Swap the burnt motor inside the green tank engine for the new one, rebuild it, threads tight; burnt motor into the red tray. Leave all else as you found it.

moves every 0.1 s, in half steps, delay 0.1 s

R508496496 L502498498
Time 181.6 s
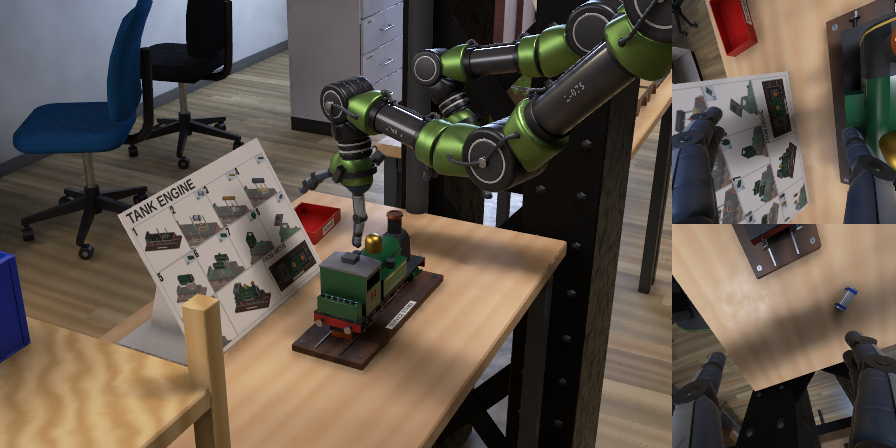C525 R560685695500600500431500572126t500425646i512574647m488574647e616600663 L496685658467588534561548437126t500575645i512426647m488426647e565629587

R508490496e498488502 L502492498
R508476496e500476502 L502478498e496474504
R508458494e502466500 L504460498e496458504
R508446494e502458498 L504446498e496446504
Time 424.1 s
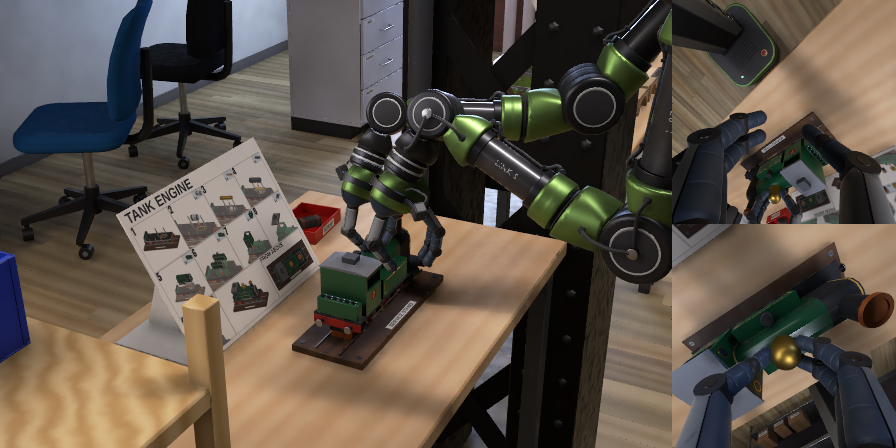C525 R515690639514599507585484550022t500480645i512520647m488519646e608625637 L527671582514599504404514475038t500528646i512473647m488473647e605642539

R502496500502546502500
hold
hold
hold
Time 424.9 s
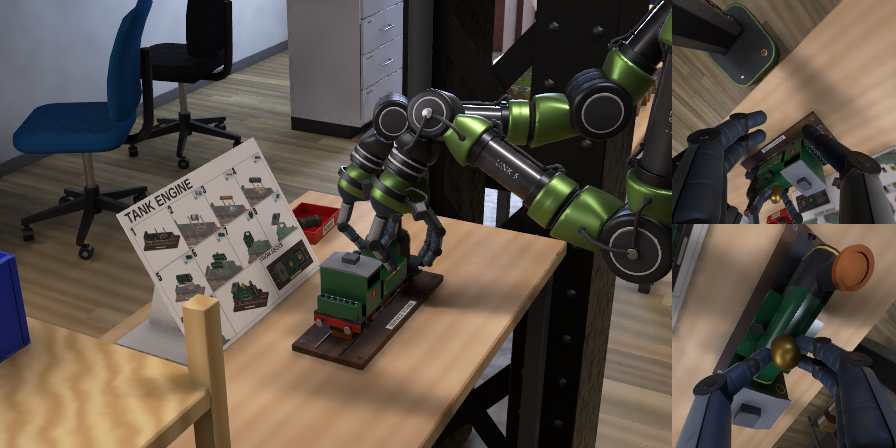C525 R514690639514599502597486518024t500479645i512521647m488519646e610626636 L527671582514599504404514475038t500528646i512473647m488473647e605642540

R506498496500374500500t500497500i500503500m500503500
R504498498498364500500t500497500i500504500m500505500
R502498500498360500500t500494500i500506499m500507500
R504498500498360500500
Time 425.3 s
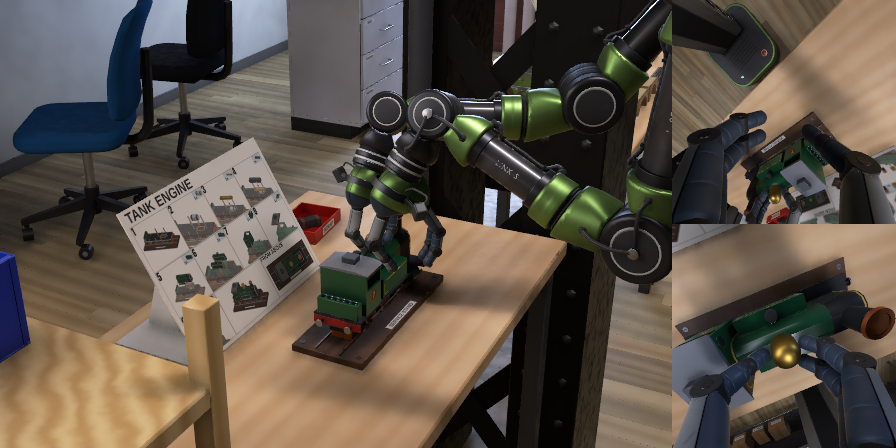C525 R515690639509599512560485578031t500475645i512525647m488523646e607624638 L527671582514599504404514475038t500528646i512473647m488473647e605642540

R506498498498360500500i500503500
R506496498498362500500
R506496500498362500500
R506496500498362498500i500499500
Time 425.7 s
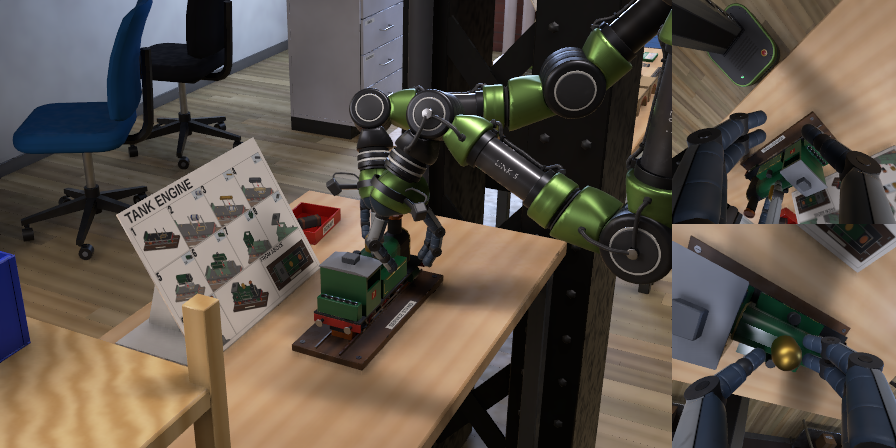C525 R515690639497599515481485597040t500471645i512529647m488527646e600618639 L527671582514599504404514475038t500528646i512473647m488473647e605642540

R508498500498360498500
R506498500498360498500
R506498502500362498500
R506496504500362498500
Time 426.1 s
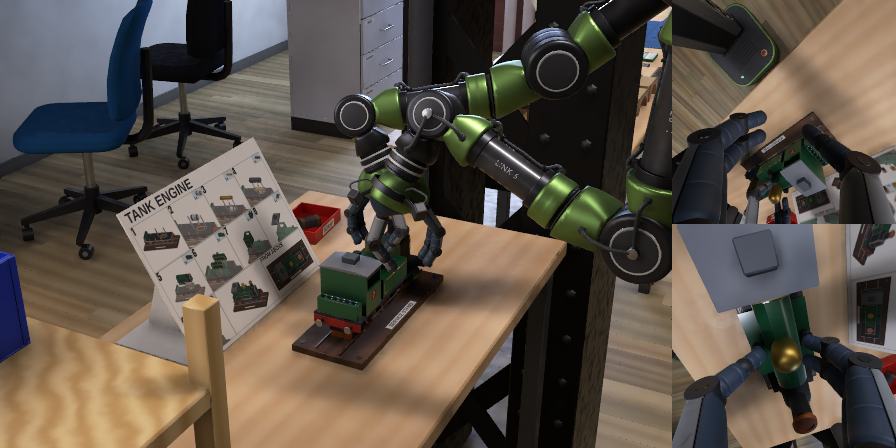C525 R515690639488599507415486550039t500471645i512528647m488528646e591609638 L527671582514599504404514475038t500528646i512473647m488473647e605642539

R506496504500362500500
R506496502500362500500 L504498500
R506498502500362500500
R504498502500360500500
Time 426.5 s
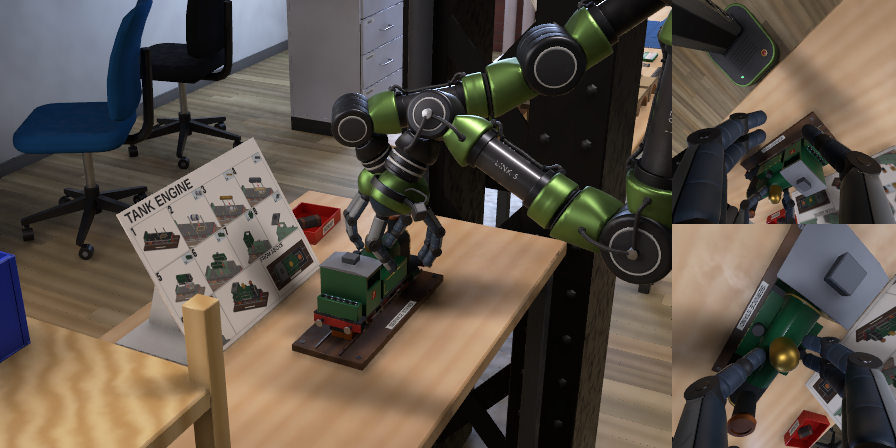C525 R515690639487599495405486471039t500471645i512528647m488528646e589606635 L527671582514599504404514475038t500528646i512473647m488473647e605642539

R502498504502360500500
R502498504502360500500
R500498502502362500500
R500498500500362500500
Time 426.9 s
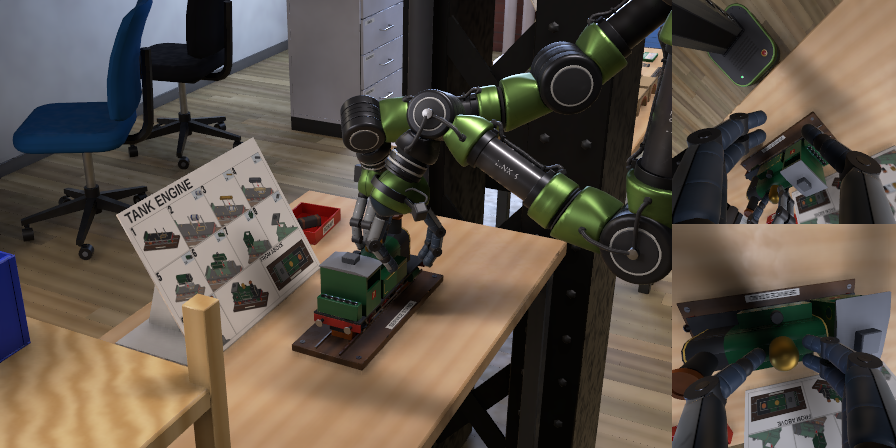C525 R515690640495599487459486410039t500471645i512528647m488528646e595613632 L527671582514599504404514475038t500528646i512473647m488473647e605642539

R500498500500362500500
R500498500500362502500
R500498500500362502500
R500498500500362502500
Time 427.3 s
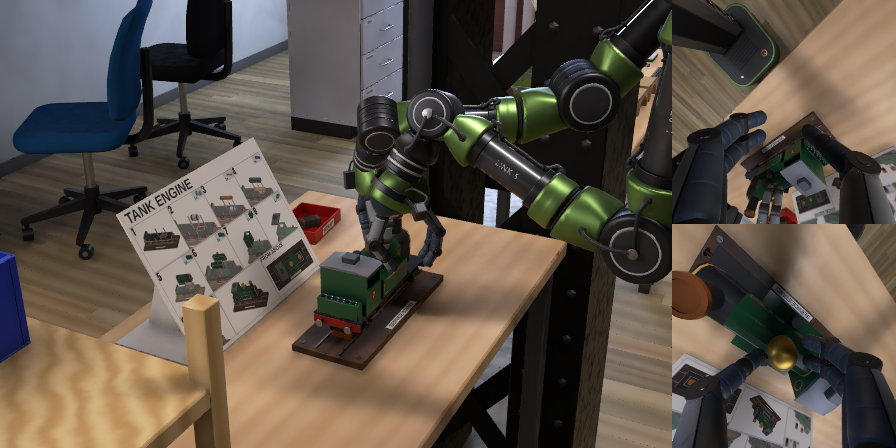C525 R515690639507599487540485410039t500471645i512528647m488528646e603621632 L527671582514599504404514475038t500528646i512473647m488473647e605642539

R500498498500360502500
R500498498500368502500
R500500500500408504500
hold
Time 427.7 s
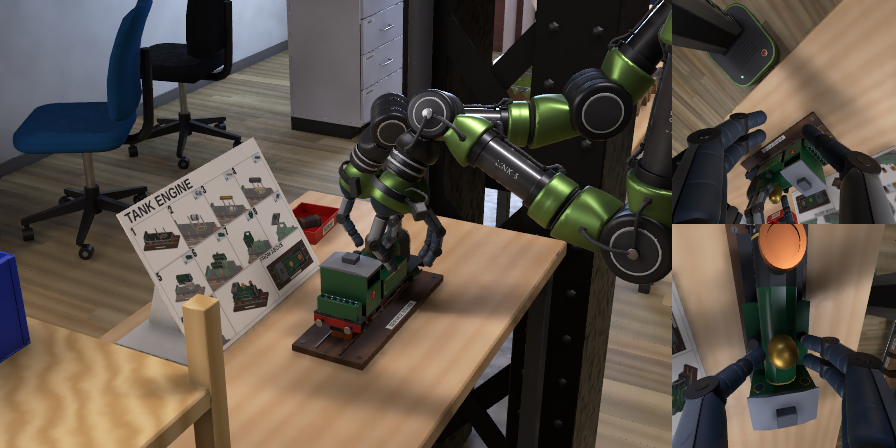C525 R515690639515599496593485467039t500471645i512528647m488528646e609626633 L527671582514599504404514475038t500528646i512473647m488473647e605642540

R502500502498486502500
R504498500
hold
hold
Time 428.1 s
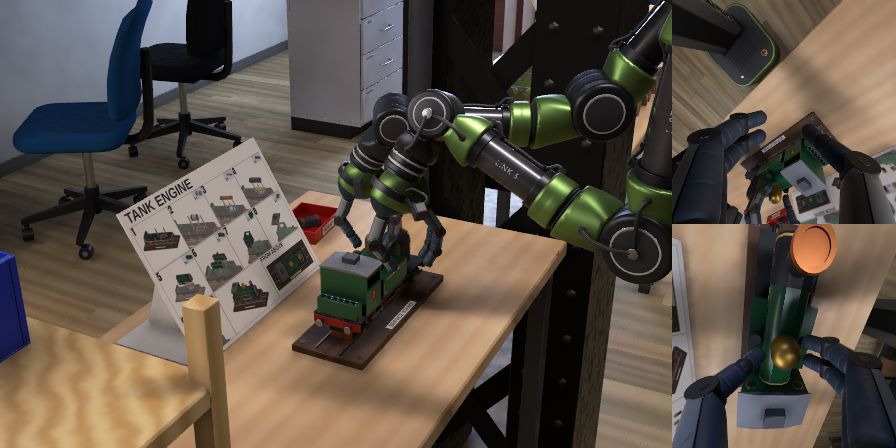C525 R514690639514599497597486479039t500471645i512528647m488528646e610626634 L527671582514599504404514475038t500528646i512473647m488473647e605642540

Rt500503500i500496500m500496500
R504500500502502500500t500511500i500489500m500489500
R504500500502504500500t500504499i500497499m500497499
R504500500500508500500t500501500i500498500m500499500
R504498500500516500500t500501500i500499500m500500501
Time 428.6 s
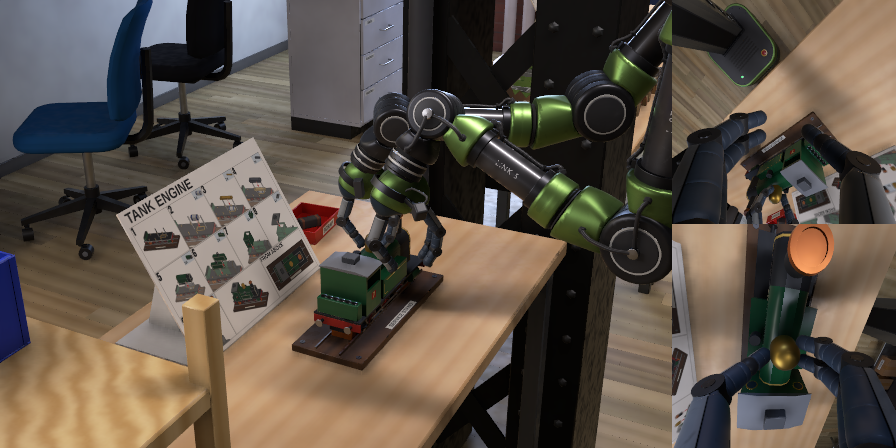C525 R515690639514599497596486477028t500477645i512522646m488521646e610626634 L527671582514599504404514475038t500528646i512473647m488473647e605642540

R504498500500532500500t500508498i500493499m500494499
R504498502500566500500t500514496i500489497m500489497
R506498502500602500500t500516494i500488496m500488496
R508498502500626500500m500491497
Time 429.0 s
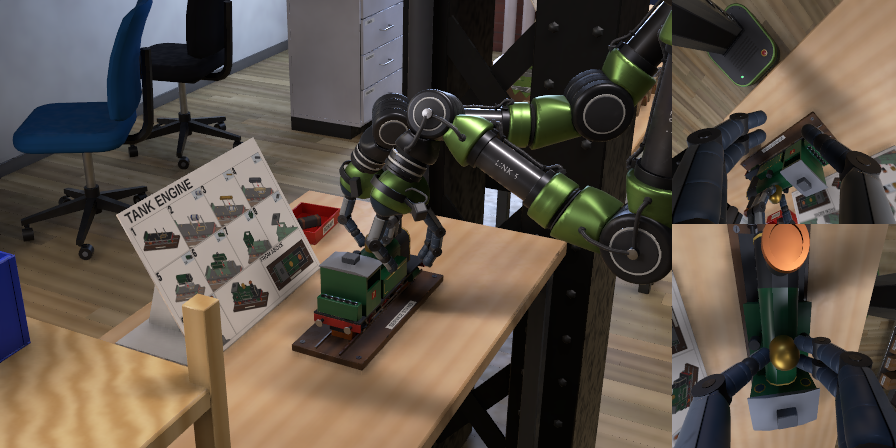C525 R515690639513599493587485453023t500478645i512519646m488518646e610626634 L527671582514599504404514475038t500528646i512473647m488473647e605642540

R508498502502636500500t500516494m500491497
R508498502502638500500t500515495
R510498501502638500500
R510498501502638500500
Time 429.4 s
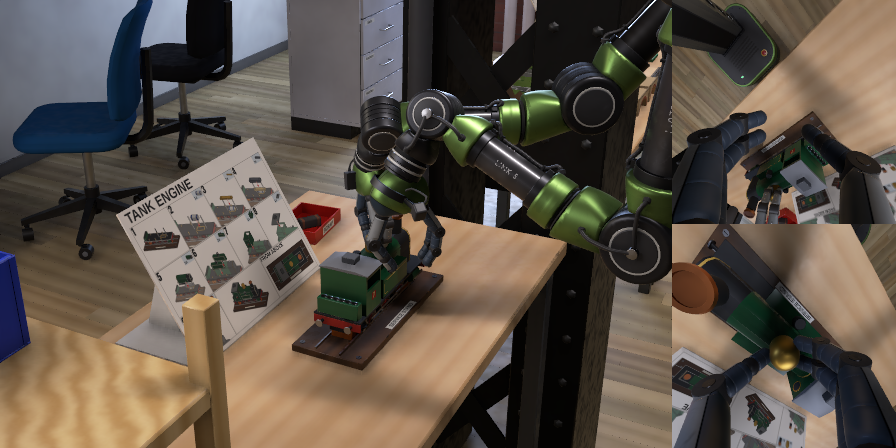C525 R515690640503599486527486405022t500479644i512519646m488518646e605622632 L527671582514599504404514475038t500528646i512473647m488473647e605642539

R510498499502636498500
R510498497500636498500
R510498497500638498500
R510498495498638498500
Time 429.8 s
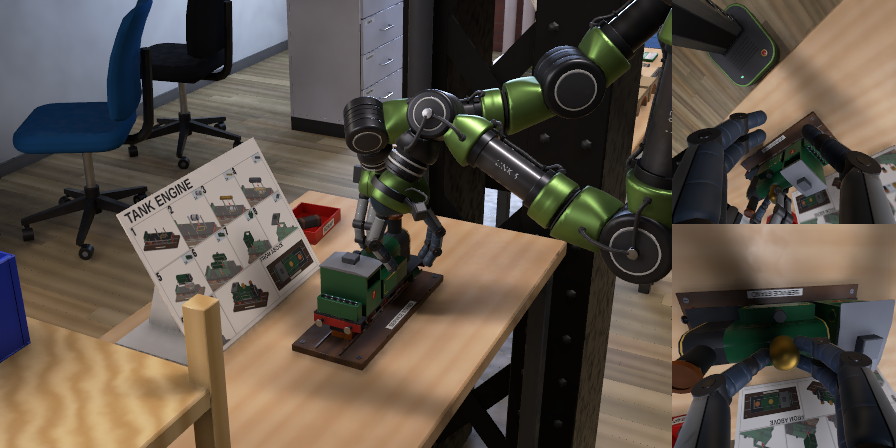C525 R515690640492599488448486416022t500479644i512519646m488518646e597615632 L527671582514599504404514475038t500528646i512473647m488473647e605642539

R510498495498638498500
R508498492498636498500
R508498492498636498500
R506498492498636498500
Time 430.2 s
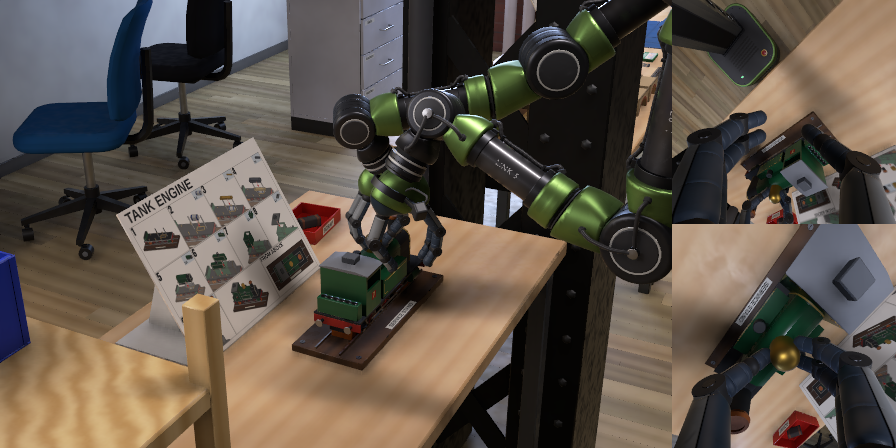C525 R515691640486599498403486481022t500479644i512519646m488518646e590608634 L527671582514599504404514475038t500528646i512473647m488473647e605642539

R504498492498636500500
R502498492498638500500
R502498492498638502500
R500498494498638502500
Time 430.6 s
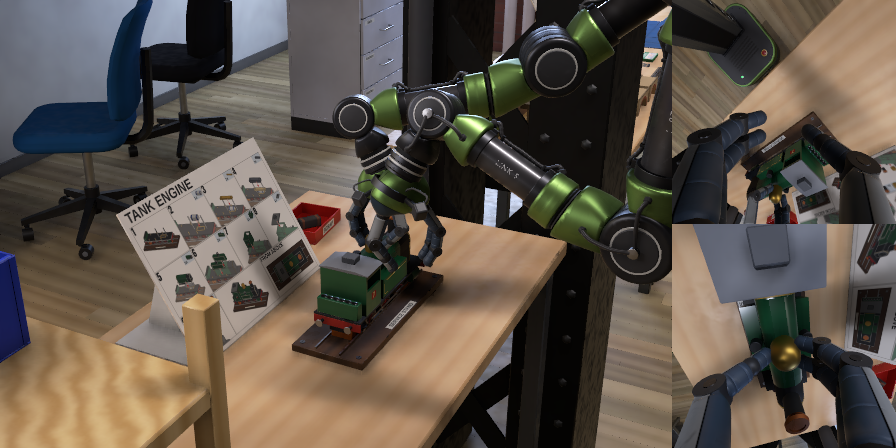C525 R516691639489599510421485559022t500480644i512519646m488519646e590608638 L527671582514599504404514475038t500528646i512473647m488473647e605642539

R500498494498636502500
R498498496498636502500i500487496m500489496
R498498496498636502500
R498498498500636502500
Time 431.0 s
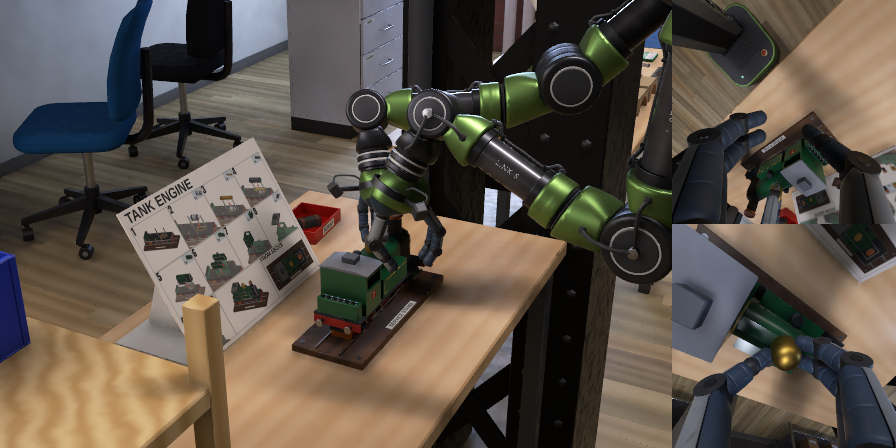C525 R515691639499599515490485598022t500480644i512520646m488519646e598616639 L527671582514599504404514475038t500528646i512473647m488473647e605642539

R500498500500636502500
R500498500500636502500
R500498502500638504500
R502498502502638502500
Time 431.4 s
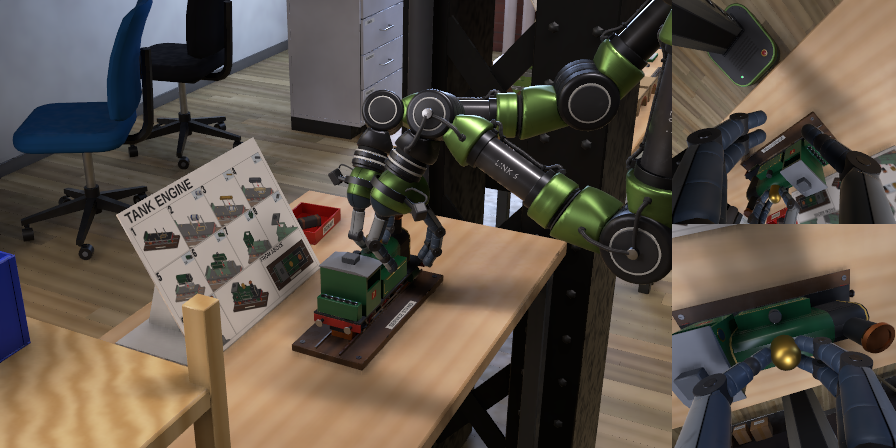C525 R515691639511599511565485574022t500480644i512520646m488519646e606623638 L527671582514599504404514475038t500528646i512473647m488473647e605642539

R502498502502630502500
R502498502502590502500
R502498500502546502500
R504498500502514502500
